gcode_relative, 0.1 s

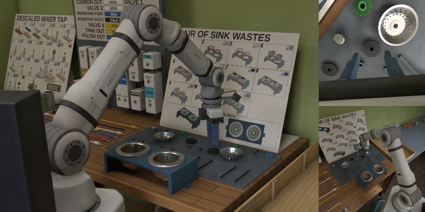R 585 -291 54, 0 -1 -100, -90 -45 0, 48. Camera -828 -525 618, 92 27 -29, 27 -96 -5

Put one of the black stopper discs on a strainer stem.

G91 G1 X0.1 Y0.0 Z-8.1
